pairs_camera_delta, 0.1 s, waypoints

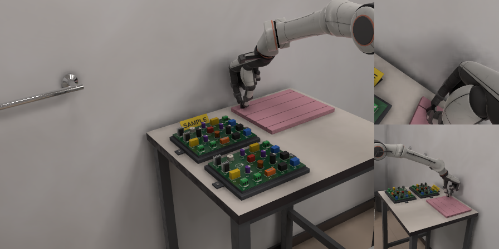R 188 -83 1521, 5 88 48, -49 -40 78, 0, tips 21 50 176, 23 82 178, 9 62 98, -14 57 88, -30 57 79. Base. Camera 654, -8 -89 -44

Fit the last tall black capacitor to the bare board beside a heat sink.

position x=-1 y=-11 z=-6 rotation rx=+0.0 ry=+0.5 rz=+0.2 grip=-1 thumb thumb_x=+1 thumb_y=+12 thumb_z=-3 index index_x=+1 index_y=-10 index_z=-3 middle middle_x=+0 middle_y=+0 middle_z=-6 ring ring_x=+0 ring_y=+1 ring_z=-6 little little_x=+0 little_y=+1 little_z=-4 | base forward=+0 left=+0 turn_left=+0.0
